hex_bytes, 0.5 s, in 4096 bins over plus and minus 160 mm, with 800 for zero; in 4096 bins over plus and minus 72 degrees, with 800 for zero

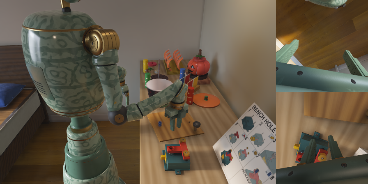R 168 655 839, 0 100 0, 83 0 56, 30. L -135 742 1253, 0 100 0, -72 0 69, 110. Base. Camera 773, -1 48 88, 100 3 0

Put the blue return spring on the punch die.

E5C97294B7F97FC761B9D800800800800800800000800800800
